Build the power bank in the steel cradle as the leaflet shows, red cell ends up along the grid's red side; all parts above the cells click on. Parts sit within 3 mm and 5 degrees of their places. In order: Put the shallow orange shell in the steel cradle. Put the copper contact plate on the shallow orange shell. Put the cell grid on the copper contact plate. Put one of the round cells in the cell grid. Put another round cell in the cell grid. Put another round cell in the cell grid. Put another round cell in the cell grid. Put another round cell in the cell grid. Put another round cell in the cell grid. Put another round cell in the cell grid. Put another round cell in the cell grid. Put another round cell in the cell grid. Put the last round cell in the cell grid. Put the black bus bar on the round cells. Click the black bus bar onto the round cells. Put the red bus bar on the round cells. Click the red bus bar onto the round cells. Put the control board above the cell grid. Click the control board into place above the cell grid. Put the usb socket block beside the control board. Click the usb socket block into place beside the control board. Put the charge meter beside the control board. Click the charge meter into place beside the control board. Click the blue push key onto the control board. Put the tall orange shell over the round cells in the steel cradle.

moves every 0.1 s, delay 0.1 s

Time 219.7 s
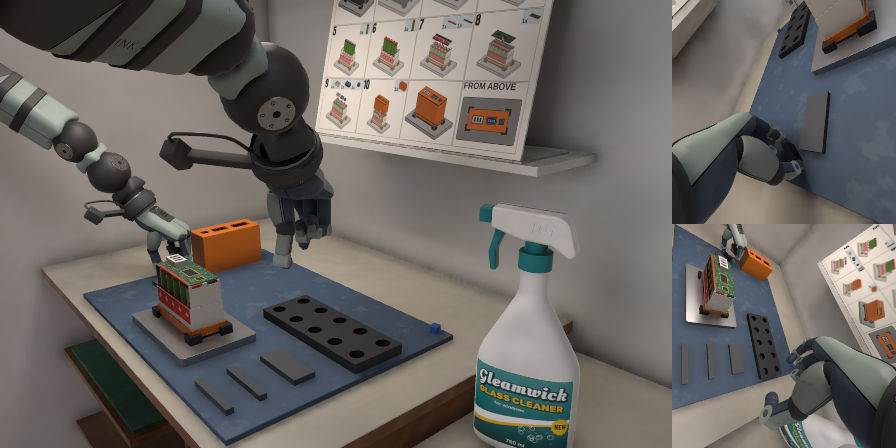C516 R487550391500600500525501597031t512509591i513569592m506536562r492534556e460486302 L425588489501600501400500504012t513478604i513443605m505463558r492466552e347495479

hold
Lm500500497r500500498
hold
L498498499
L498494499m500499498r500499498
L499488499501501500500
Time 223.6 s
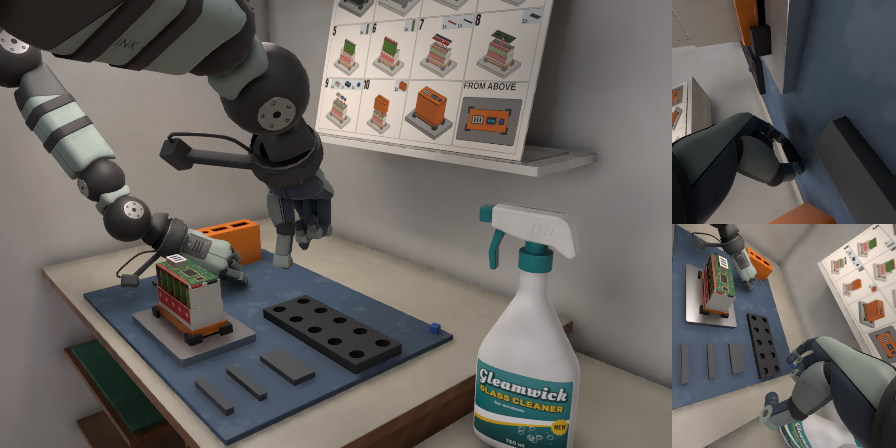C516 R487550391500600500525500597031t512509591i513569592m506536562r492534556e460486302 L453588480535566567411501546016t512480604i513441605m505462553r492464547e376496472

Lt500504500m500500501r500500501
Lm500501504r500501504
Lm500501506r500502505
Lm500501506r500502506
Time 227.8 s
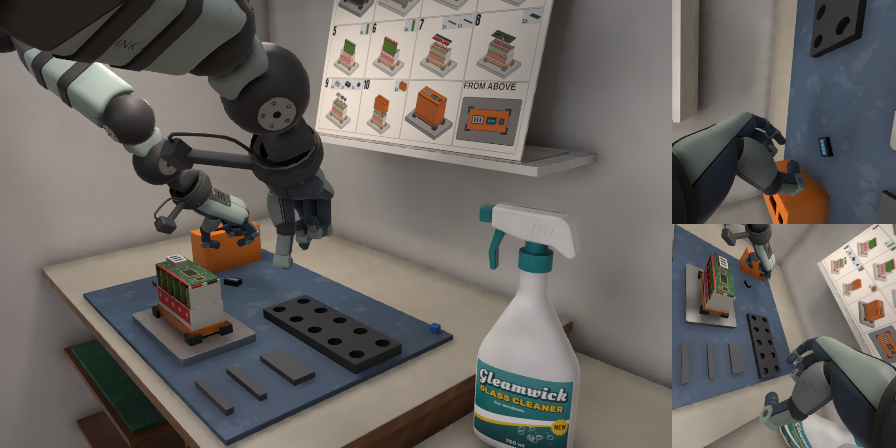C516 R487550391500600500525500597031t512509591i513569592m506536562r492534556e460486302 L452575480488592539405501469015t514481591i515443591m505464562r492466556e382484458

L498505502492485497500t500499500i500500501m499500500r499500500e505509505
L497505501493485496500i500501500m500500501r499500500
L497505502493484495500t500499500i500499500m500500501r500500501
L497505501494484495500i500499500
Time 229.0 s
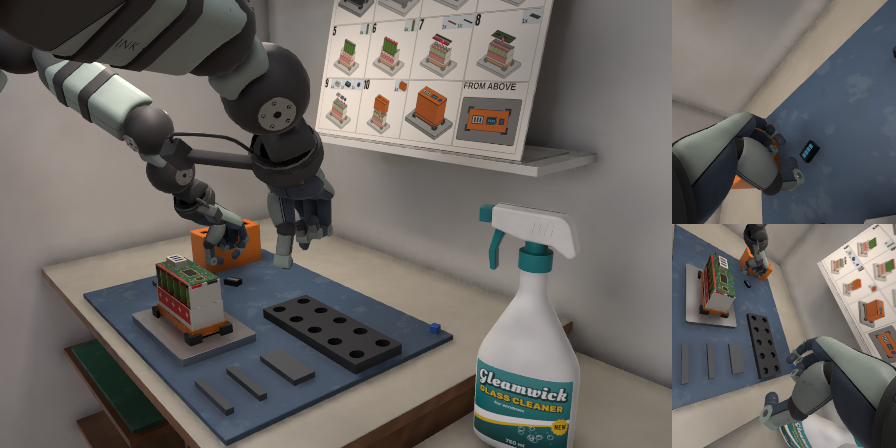C516 R487550391500600500525500597031t512509591i513569592m506536562r492534556e460486302 L450582481498600502448501414012t514478590i514443592m505464563r492466556e386492462

L498501500499496498500
hold
hold
L501504498500499499500
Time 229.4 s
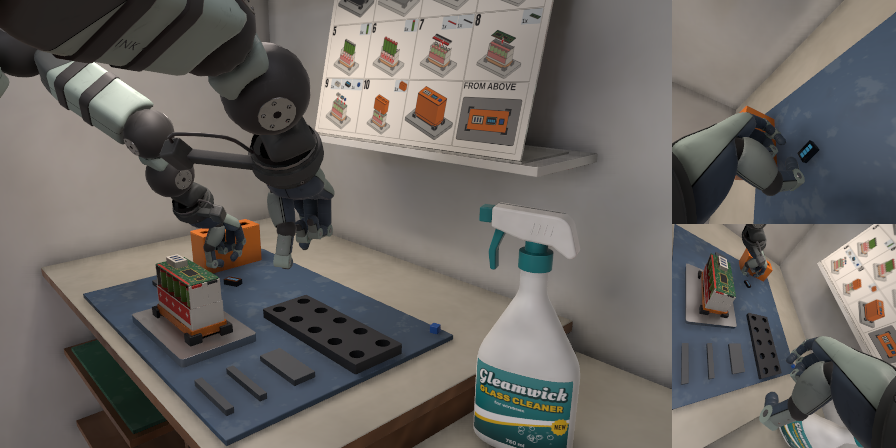C516 R487550391500600500525500597031t512509591i513569592m506536562r492534556e460486302 L450583481501600500453501412012t514478590i514443592m505464563r492466556e386492462

L504510497
L504513498499499500500
L502513499
L500512499
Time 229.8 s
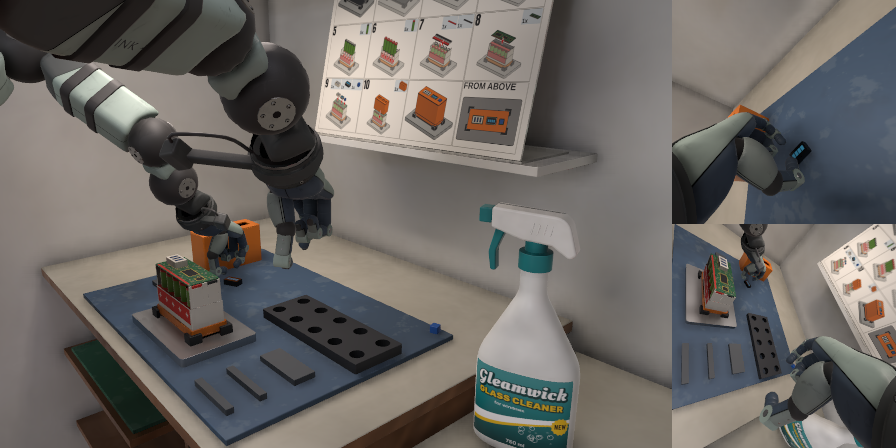C516 R487550391500600500525500597031t512509591i513569592m506536562r492534556e460486302 L452587480501600499455500411012t514478590i514443592m505464563r492466556e389496462

L499509500t500499500i500502500
L498506500t500495500i500505500
L498503500
L499501500i501505500
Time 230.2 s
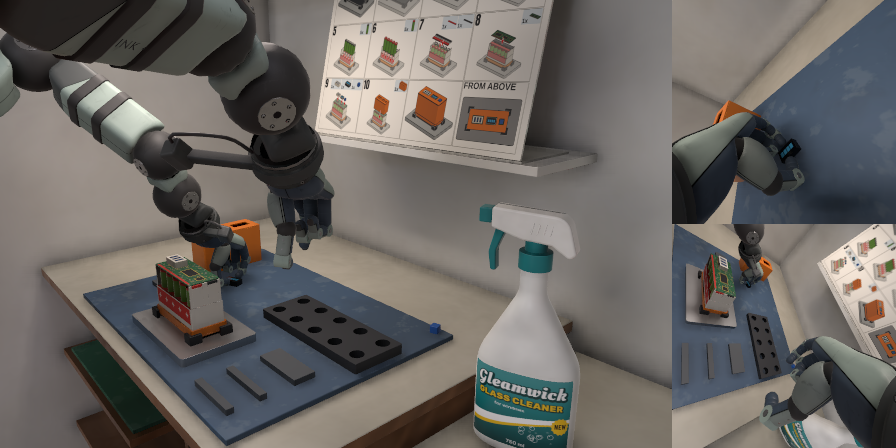C516 R487550391500600500525501597031t512509591i513569592m506536562r492534556e460486301 L452591480501600499455500411009t514476590i515446592m505464563r492466556e390497462

L499500500i501505500
Lt500502500i500501499
Lt500499499i500503498m500500498r500500499
Lt501495497i501506496m500500497r500500497
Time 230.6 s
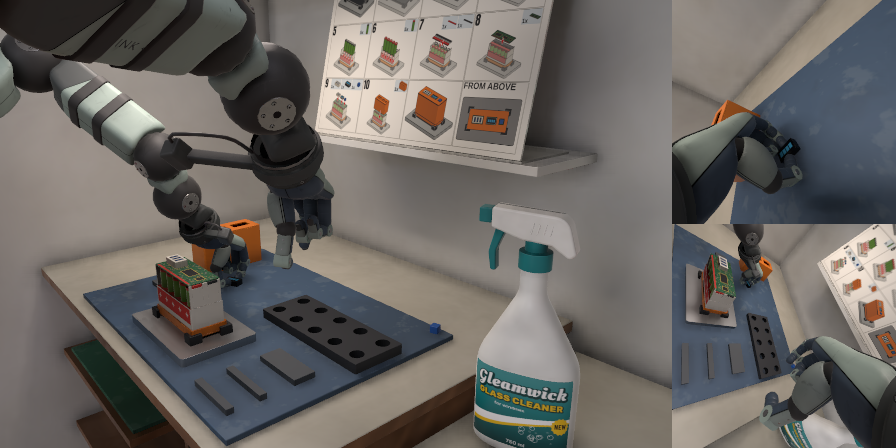C516 R487550391500600500525500597031t512509591i513569592m506536562r492534556e460486302 L452591480501600499455500411007t514475591i515449592m505464563r492466556e391498462

L498496500t501493497
L498492500t501493497i501507497m500500497
L499488499500501499500i501508497m500500497r500500498
L499485497500502499500t501493497r500500498
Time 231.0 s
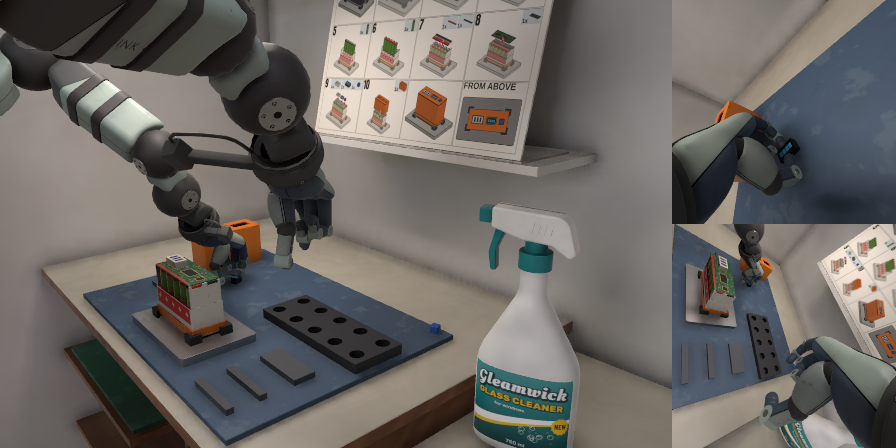C516 R487550391500600500525501597031t512509591i513569592m506536562r492534556e460486302 L452589480501600499455500411005t514474590i515449591m505463559r492466553e389496462

L498480493500504500500m500500497r500500498e492490500
L498474488500505500500r500500498e490486498
L498470478500507500500e490481493
L497468468500509500500m500500498r500500498e490478488
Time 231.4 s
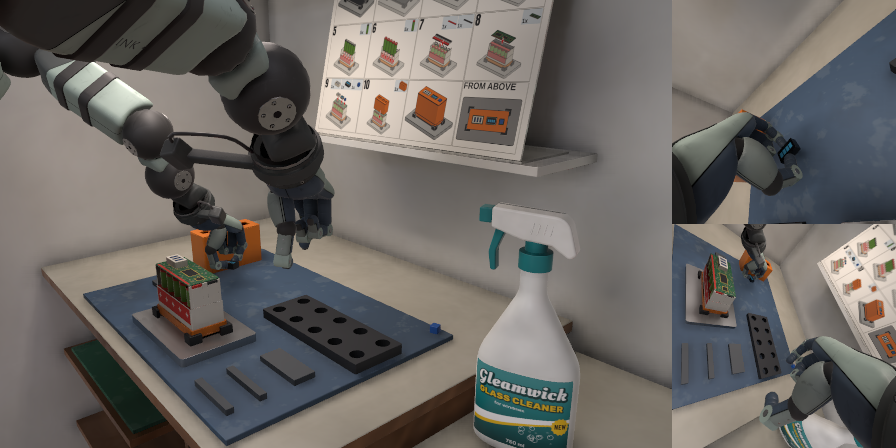C516 R487550391500600500525501597031t512509591i513569592m506536562r492534556e460486302 L452581477502600499450500413005t515474590i515450592m505463556r492466551e386491462

L496469462501509500500e491479486
L496472458501509500500
L496475458500509500500m500499498r500499499
L496477458500509500500
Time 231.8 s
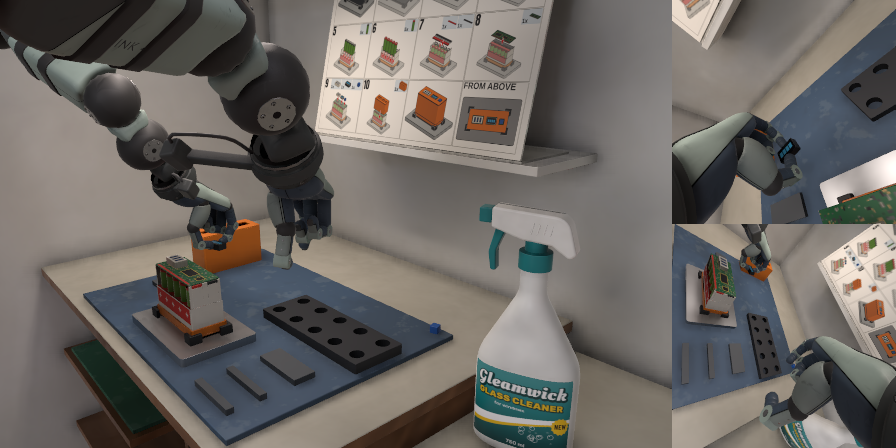C516 R487550391500600500525500597031t512509591i513569592m506536562r492534556e460486302 L450567458502600500437502422005t515474590i515450592m505463554r492466549e380479454

L496479457500509500500
L496484456500508500500r499499499
L496498464500507500500
L497511474499506500500
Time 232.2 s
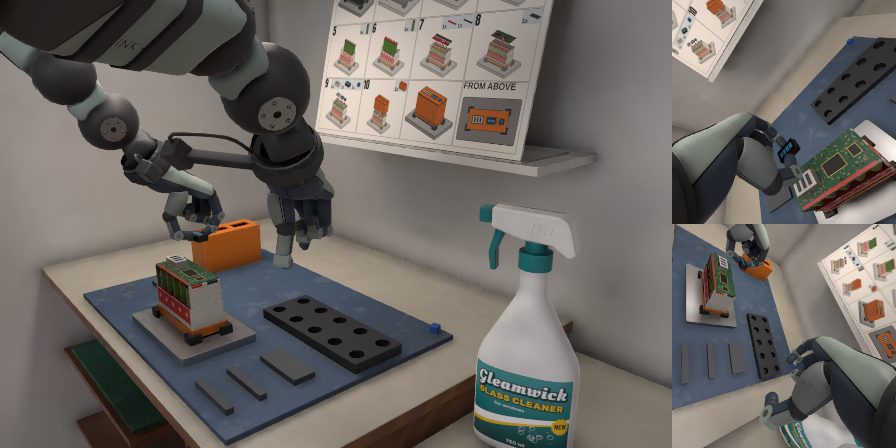C516 R487550391500600500525500597031t512509591i513569592m506536562r492534556e460486302 L448559439502600501427502431006t515474590i515450592m505462553r492465548e380473445

L498516486499505500500
L499514496500503500500
L498508500500502500500
hold
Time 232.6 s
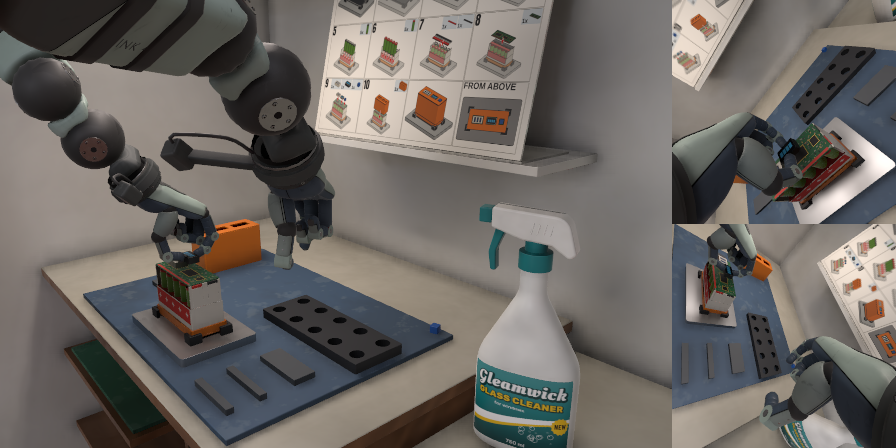C516 R487550391500600500525501597031t512509591i513569592m506536562r492534556e460486302 L448565434502600500423502436006t515474590i515450592m505462553r491465547e383475445

hold
hold
hold
hold
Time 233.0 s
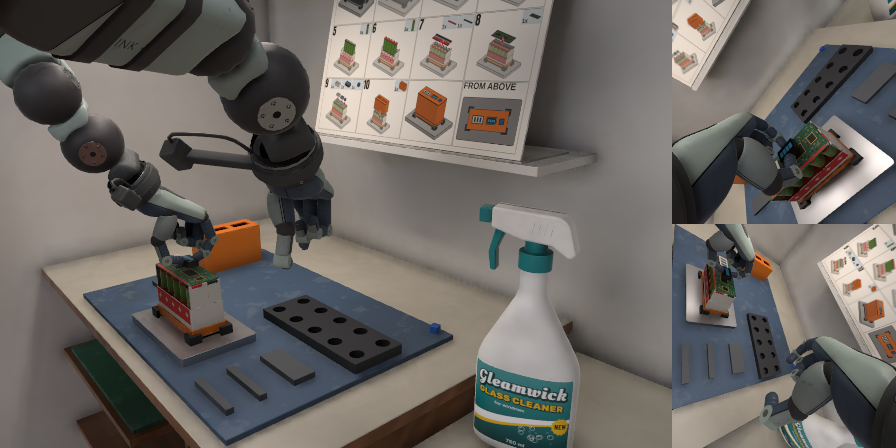C516 R487550390500600500525500597031t512509591i513569592m506536562r492534556e460486302 L447565434502600500423502436006t515474590i515450592m505462553r491465547e383475445

L499500501
L499499501
hold
hold
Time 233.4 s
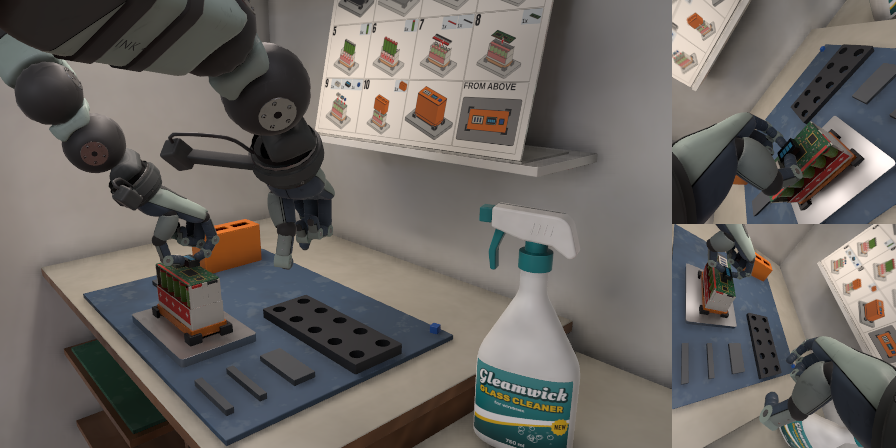C516 R487550391500600500525500597031t512509591i513569592m506536562r492534556e460486302 L448565434502600500423501436006t515474590i515450592m505462553r491465547e383475445

hold
L498503500
L497506500
L497506500
L498504500t500494498i501506497r500499500
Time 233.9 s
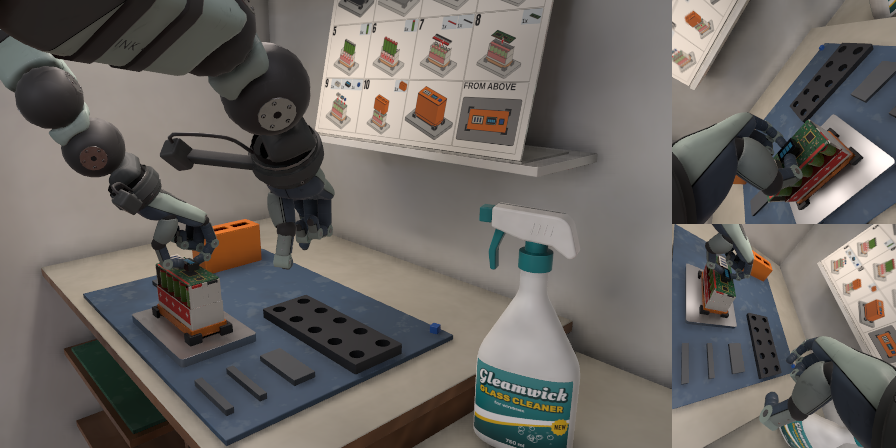C516 R487550391500600500525500597031t512509591i513569592m506536562r492534556e460486302 L447567434502600500423501436006t515474590i515450592m505462553r491465547e384476445

Lt500498499i500502499r500499500
Lt500501500i500499500r500501500
L498499500501500499500r500501500
Lt500502500i500499500
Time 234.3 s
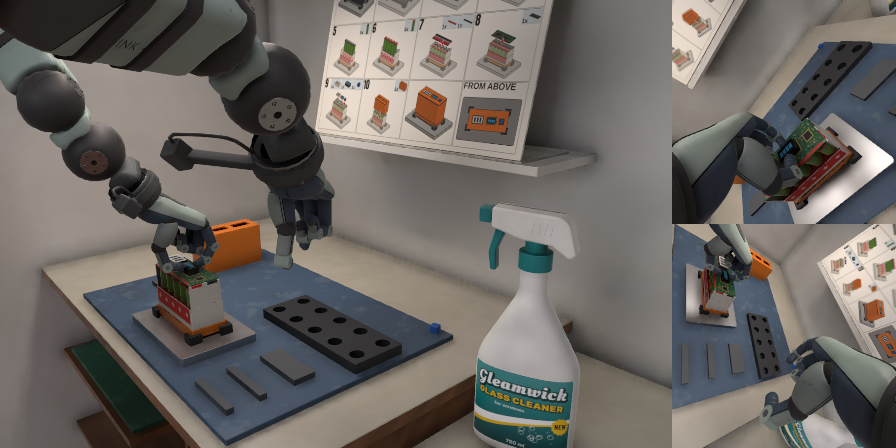C516 R487550391500600500525500597031t512509591i513569592m506536562r492534556e460486302 L447568434502600501423502436007t514475590i515448592m505462553r491465547e384476445

Li500499500
Lt500503500i500497500
hold
Lt500501500i500497499m500500501r500500501
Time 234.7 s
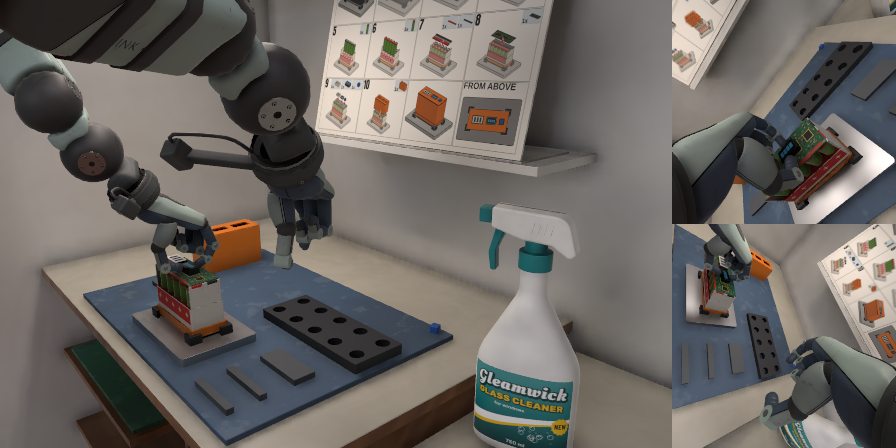C516 R487550391500600500525500597031t512509591i513569592m506536562r492534556e460486302 L447568434503600501423503437010t514477590i515446592m505462553r491465547e384476445

Lm500501505r500501504
Lm500502506r501502505
L499497500m500501506r501501505
L499495500t500500501m500500505r500500504
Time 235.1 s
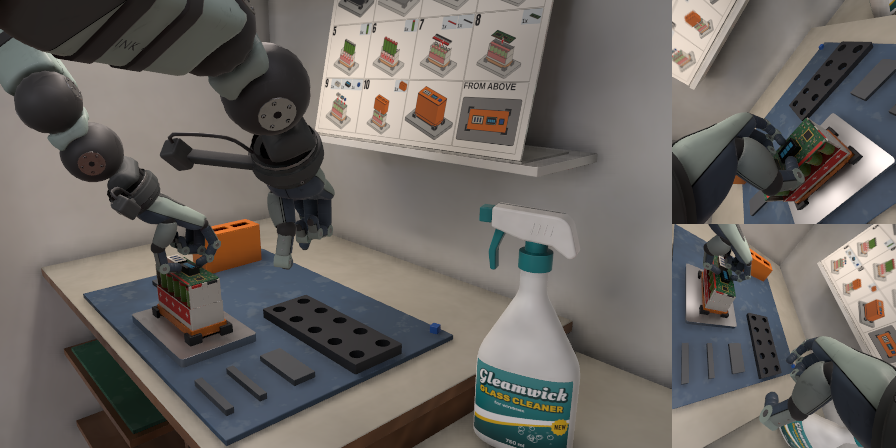C516 R487550391500600500525500597031t512509591i513569592m506536562r492534556e460486302 L447567434502600501423502437011t514478590i515444591m505464558r492467552e384476445

L499493500m500499504r500500503
L498493500t500499501i500501501
L498494500t500495500i500504501
L499496500r500500501
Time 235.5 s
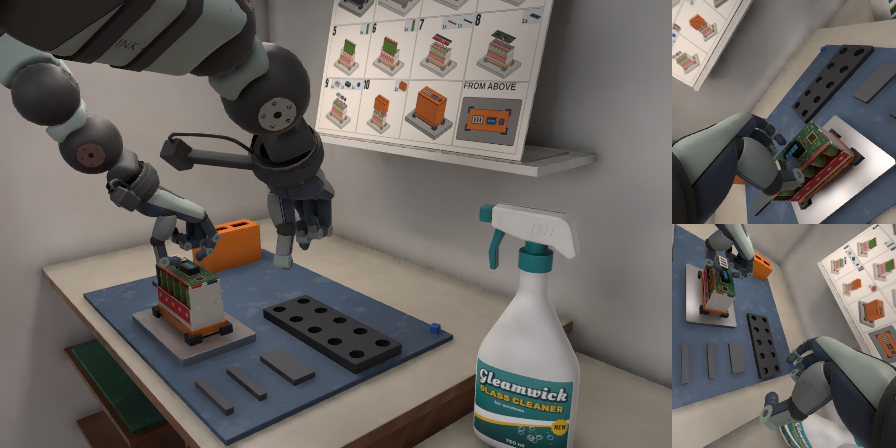C516 R487550391500600500525500597031t512509591i513569592m506536562r492534556e460486302 L447565434503600501423503436010t514477591i515445592m505463562r492467555e383475445

L499498500499500501500i500505500
L499500500498501501500t500498500i500506500
Lt500498500
hold
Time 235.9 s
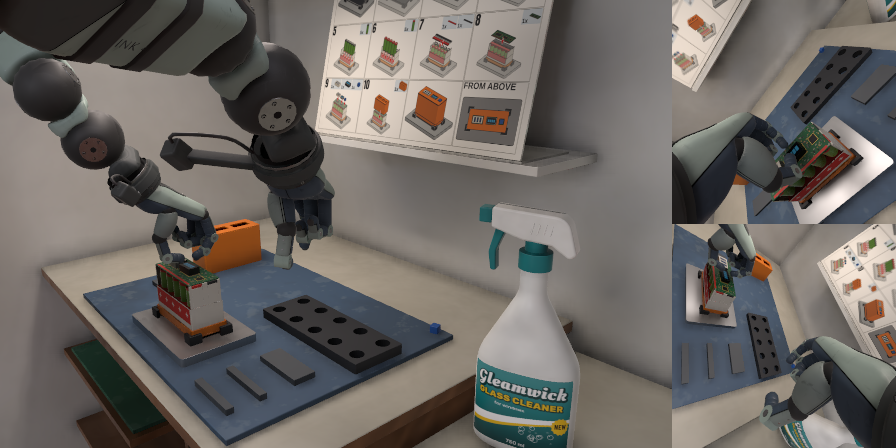C516 R487550391500600500525500597031t512509591i513569592m506536562r492534556e460486302 L447565434502600499422501437003t514472591i515451592m505463562r492466556e382475446

Lt500498500
Lt500497500
Lt500500499i500502499
Lt501497497i501504497m500500498r500500498
L498502500t500500499i500500499m500500501r500499500
L498506500t500498501m500500501r500500501
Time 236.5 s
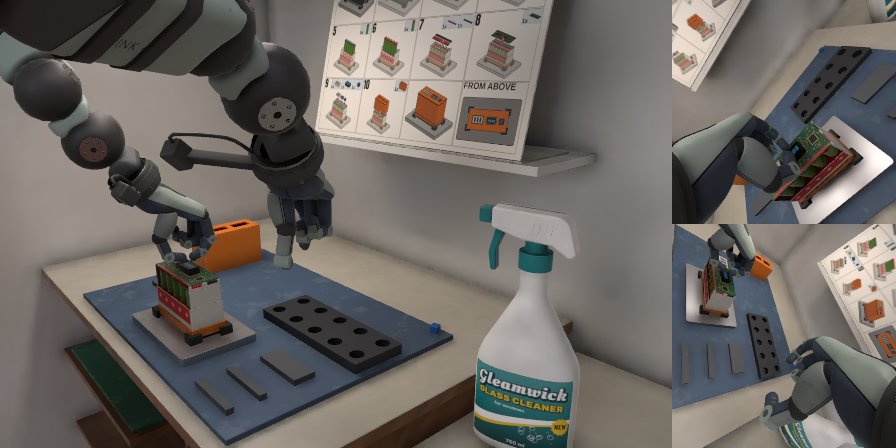C516 R487550391500600500525500597031t512509591i513569592m506536562r492534556e460486302 L447565434502600499422501437000t515470589i516455591m505463561r492466555e382475446

L499508500r500500501
L499508500t500499501i500499501
L498509500
L498511500t501496499i501504499m500500498r500500498
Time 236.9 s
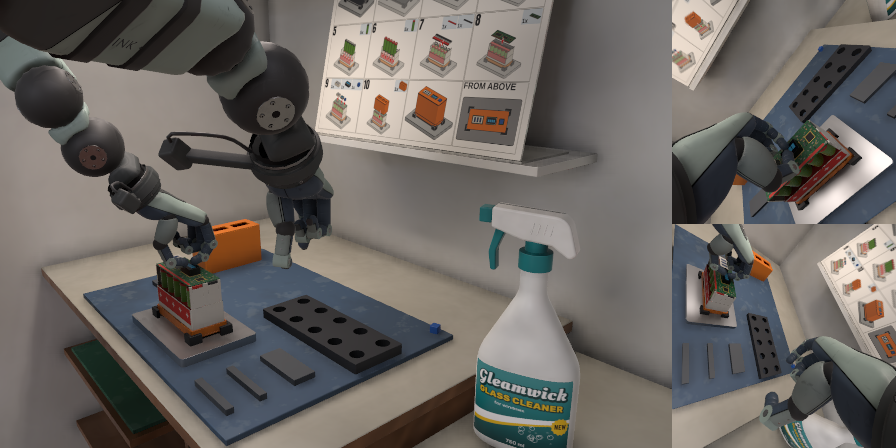C516 R487550390500600500525500597031t512509591i513569592m506536562r492534556e460486302 L447567434503600499422502437000t514468589i516453590m505463563r492466556e384476446

L498512500t501491496i501508496m500500497e508508504
Lt502487494i502512494r500500497
Lt502489495m500500497
Lt502490495i502509496m500500497r500500498
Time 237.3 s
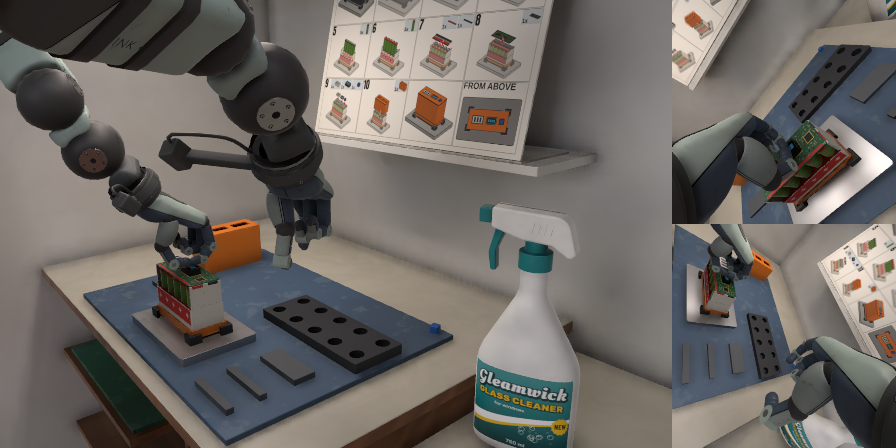C516 R487550390500600500525500597031t512509591i513569592m506536562r492534556e460486302 L448567434503600499422502437000t515465587i516456588m506463560r492466553e384477447

L497510500t502491496r500500498
Li501508497m500500497r500500498
Lt501492497i501507498r500500498
Lt501493497m500500497r500500498
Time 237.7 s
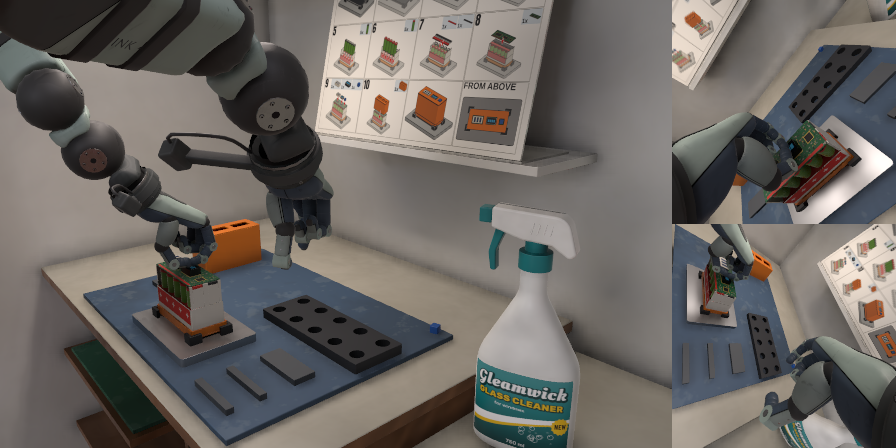C516 R487550390500600500525500597031t512509591i513569592m506536562r492534556e460486302 L448567434503600500423502437000t515465587i517456588m506463556r492466551e384477447

Lt501493498i500506499r500500498
L498512500t501494498m500500498r500499498
L497514500i499505499m500499498
L497514500r500499499
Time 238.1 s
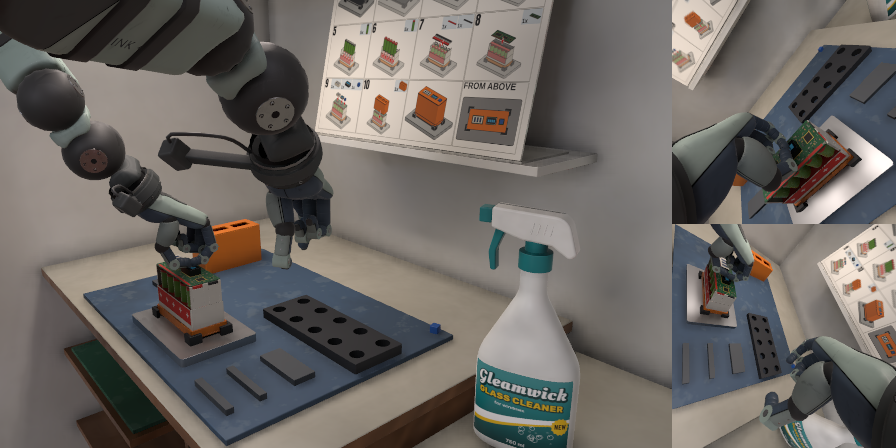C516 R487550390500600500525500597031t512509591i513569592m506536562r492534556e460486302 L448568434504600499422502437000t514465587i516457588m506463554r492465548e385477447

L497514501t502494499r500499499
Lt502493498i501506499
Lt502492497i501507498r500499499
Lt502491497
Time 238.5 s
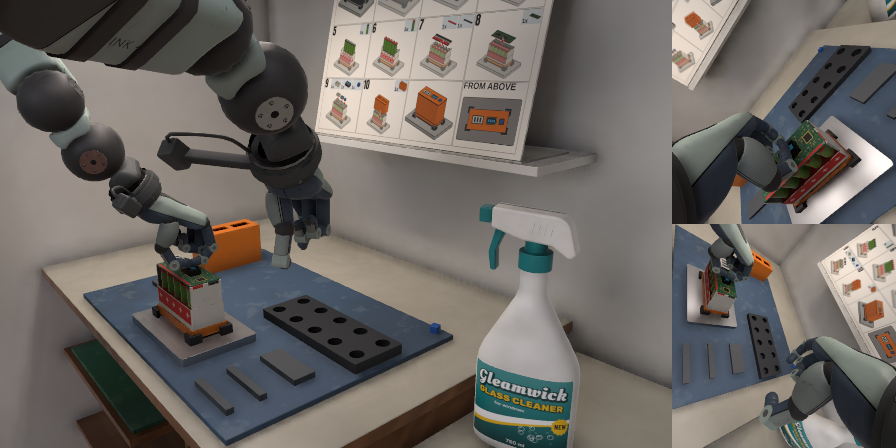C516 R487550390500600500525500597031t512509591i513569592m506536562r492534556e460486302 L448568434504600500422503437000t514466587i517457587m506462553r492464547e385477447

hold
Li501508498
Lt502490497
hold
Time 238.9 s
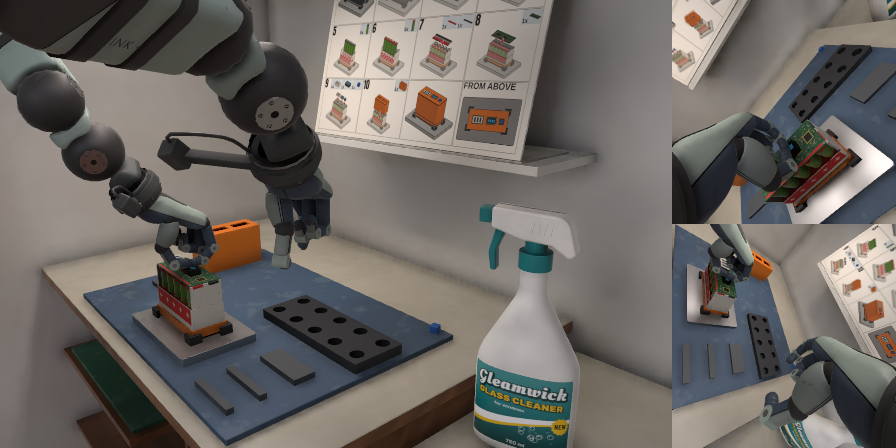C516 R487550390500600500525500597031t512509591i513569592m506536562r492534556e460486302 L448568434504600499422502437000t514466587i517457587m506462553r492464547e385477447

hold
Lt502491497
Li501507498
hold
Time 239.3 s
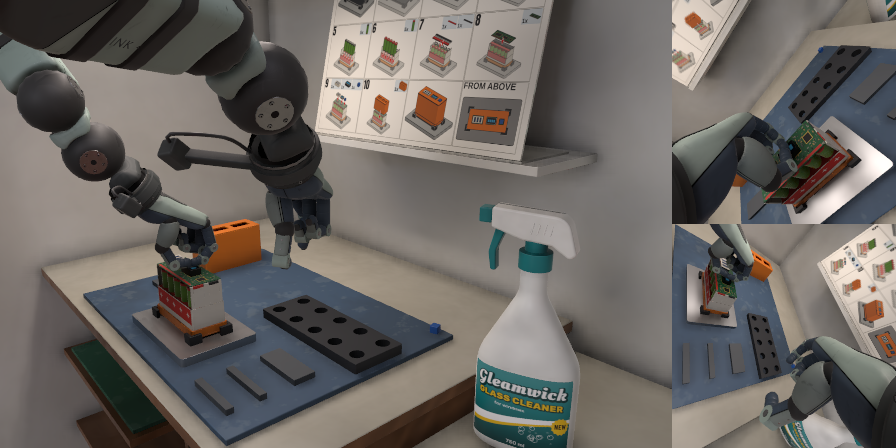C516 R487550390500600500525500597031t512509591i513569592m506536562r492534556e460486302 L448568434504600499422503437000t514466587i517457588m506462553r492464547e385477447

hold
L496514500
hold
hold
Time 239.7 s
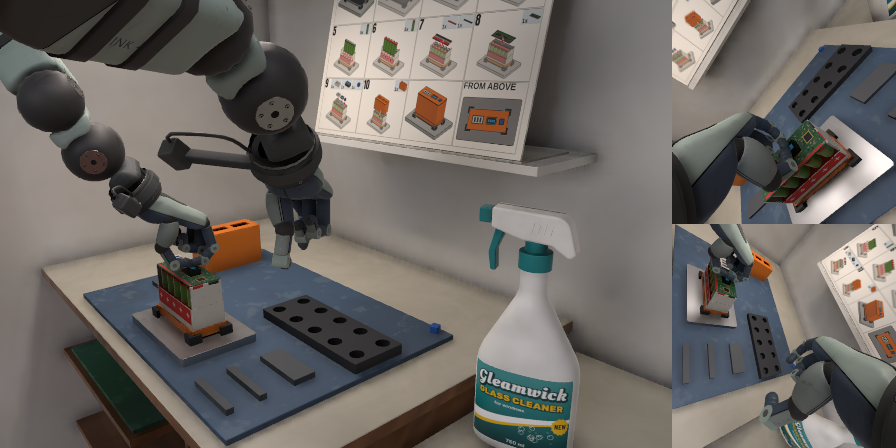C516 R487550390500600500525500597031t512509591i513569592m506536562r492534556e460486302 L448568434504600499423502437000t515465587i517457587m506462553r492464547e385477447

hold
hold
hold
hold
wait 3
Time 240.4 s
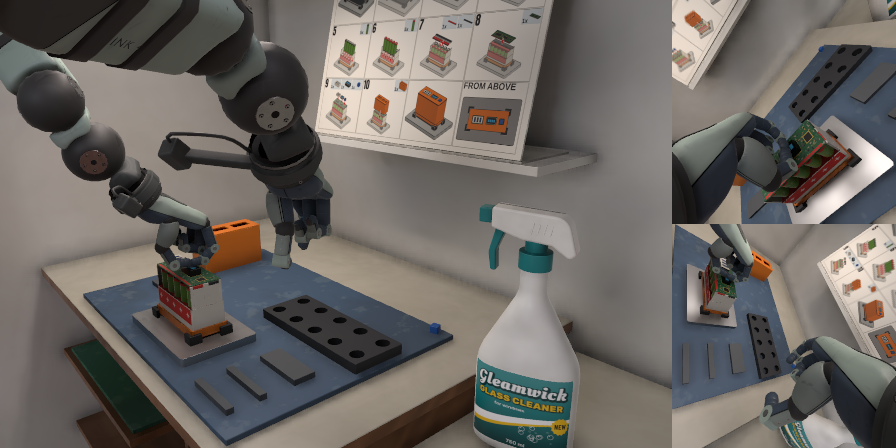C516 R487550390500600500525500597031t512509591i513569592m506536562r492534556e460486302 L448568434504600499423502437000t515465586i517457587m506462553r492464547e385477447

hold
hold
hold
hold
hold
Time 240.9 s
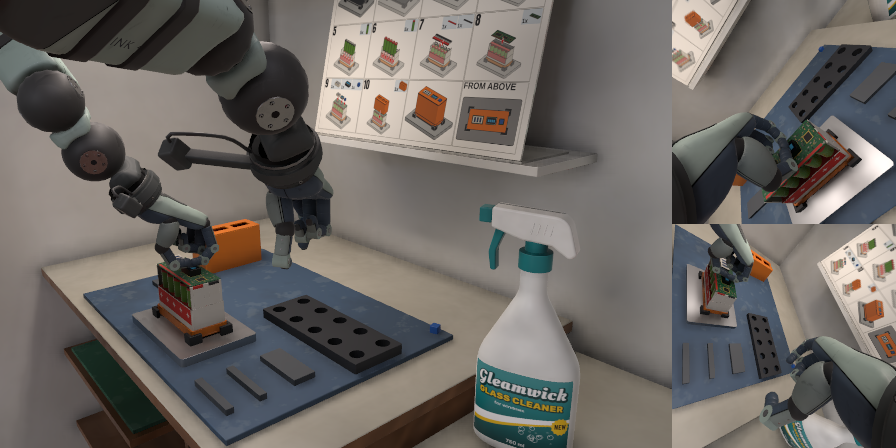C516 R487550390500600500525500597031t512509591i513569592m506536562r492534556e460486302 L448568434504600499423502437000t515465586i517457587m506462553r492464547e385477447

hold
hold
hold
hold
hold
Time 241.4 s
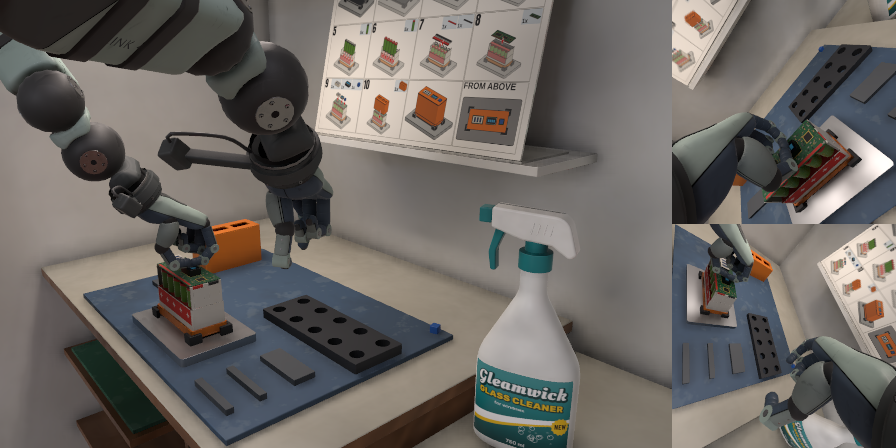C516 R487550390500600500525500597031t512509591i513569592m506536562r492534556e460486302 L448568434504600499423502437000t515465586i517457587m506462553r492464547e385477447

hold
hold
hold
hold
hold
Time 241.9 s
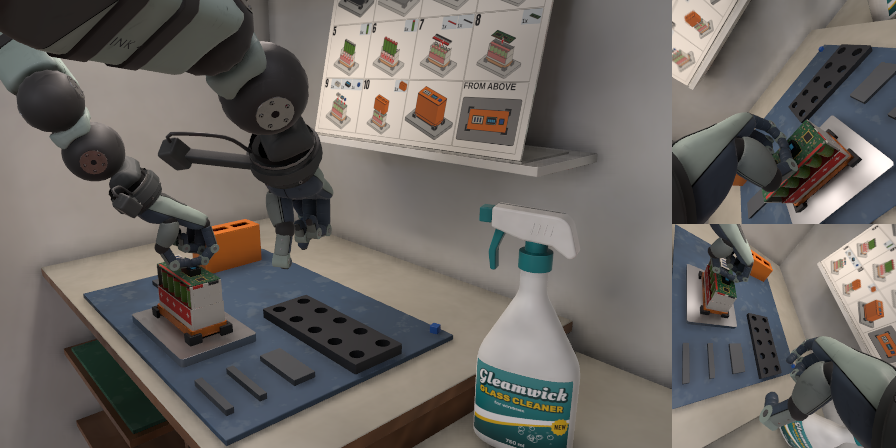C516 R487550390500600500525500597031t512509591i513569592m506536562r492534556e460486302 L448568434504600499423502437000t515465586i517457587m506462553r492464547e385477447

hold
hold
hold
hold
